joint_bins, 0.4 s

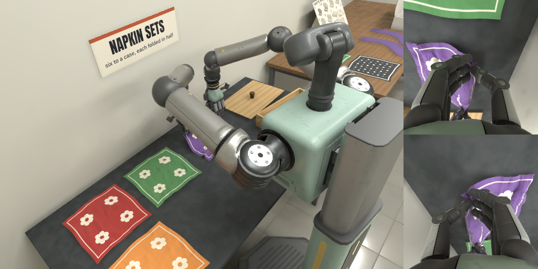R joints 110 8 -124 69 -67 29 -31, 639 -93 86, 0 0 -100, -100 -3 0, 0, tips 0 -8 144, 23 7 146, 0 10 146, -23 7 146. L joints 111 10 -124 73 -67 27 -21, 630 96 86, 1 0 -100, 99 11 1, 0, tips 0 8 144, 23 -7 146, 0 -9 146, -23 -6 145. Torso joints 651. Base. Camera -283 644 934, 63 -44 -64, -63 -77 -9

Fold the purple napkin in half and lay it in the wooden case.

145 128 132 129 115 141 121 0 128 128 128 128 128 128 128 128 128 128 128 128 145 128 130 127 116 143 114 0 128 128 128 128 128 128 128 128 128 128 128 128 128 128 128 128
